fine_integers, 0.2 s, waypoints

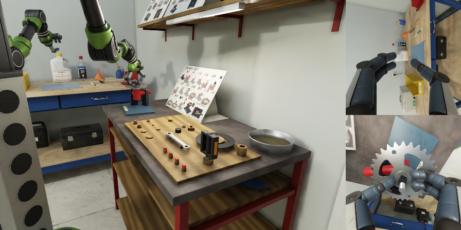R 668 -92 1005, 2 -3 -100, -91 40 -3, 31, tips 0 -25 130, 12 24 131, -12 23 131. L 610 414 1241, 90 33 -30, -29 -10 -95, 30, tips 0 24 145, 12 -23 146, -12 -23 146. Base. Camera -504 -705 1223, 91 29 -30, 31 -95 1
66815,-9233,100500,17121,-26316,539,3142,0,-2481,12967,1151,2392,13117,-1151,2348,13090,61043,41362,124108,-16089,11313,-8218,2973,0,2395,14545,1151,-2288,14613,-1152,-2288,14613,0,0,0

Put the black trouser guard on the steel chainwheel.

66370,-9860,101567,16591,-26630,539,3095,0,-2479,12988,1152,2409,13109,-1152,2362,13081,61041,41362,124110,-16076,11317,-8207,3018,0,2355,14540,1152,-2323,14622,-1152,-2323,14622,-12,-11,-1
